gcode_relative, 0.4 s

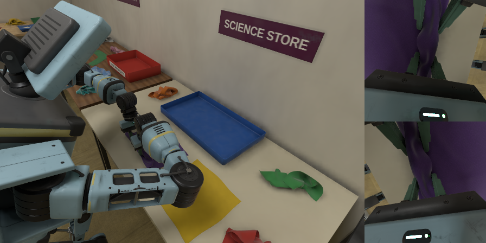R 439 -39 21, 4 26 -97, 99 -13 1, 32. L 446 35 19, -6 -34 -94, -99 16 1, 29. Base. Camera 125 -643 714, 53 58 -62, 75 -66 2

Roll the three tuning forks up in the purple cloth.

T1 G91 G1 X-0.9 Y0.0 Z-0.6 A-0.1 B0.0 C0.0 S29.4
T2 G91 G1 X-0.6 Y-0.4 Z-0.3 A-0.1 B-0.5 C0.3 S22.6
